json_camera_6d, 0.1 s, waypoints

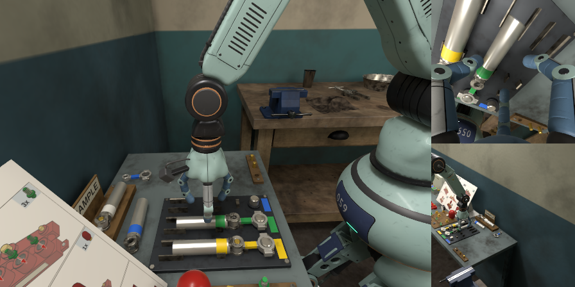R -21 138 517, -2 89 46, -10 -46 88, 67, tips 0 -41 146, 35 21 147, -36 24 147. Base. Camera 432, -1 -88 -48
{"arm": {"position": [-0.021, 0.138, 0.517], "rotation": [-0.995, 0.030, -0.093, -0.096, -0.461, 0.882], "gripper": 0.067, "thumb": [0.000, -0.041, 0.146], "index": [0.035, 0.021, 0.147], "middle": [-0.036, 0.024, 0.147]}, "base": [0.000, 0.000, 0.000]}

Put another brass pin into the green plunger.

{"arm": {"position": [0.009, 0.101, 0.542], "rotation": [-0.947, 0.140, -0.288, -0.320, -0.448, 0.835], "gripper": 0.044, "thumb": [0.000, -0.028, 0.146], "index": [0.025, 0.015, 0.147], "middle": [-0.026, 0.015, 0.147]}, "base": [0.000, 0.000, 0.000]}
